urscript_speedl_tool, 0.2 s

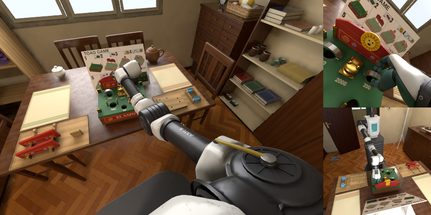R -181 552 646, -1 100 3, -29 -3 96, 29, tips 15 25 124, 23 68 125, 7 69 125, -10 40 62, -22 40 56. Base. Head -30 48. Camera 684, 1 77 64, 100 -2 0

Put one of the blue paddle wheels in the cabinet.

speedl(in_tool([-0.002, 0.000, -0.057, 0.00, 0.00, 0.00]), a=5)
rq_move(120)
set_thumb([-0.001, -0.056, 0.000])
set_index([0.000, 0.057, 0.000])
set_middle([-0.005, 0.058, 0.000])
set_ring([0.000, 0.000, 0.006])
set_little([-0.002, 0.001, 0.008])
set_base([0.000, 0.000, 0.00])
set_head([0.00, 0.00])
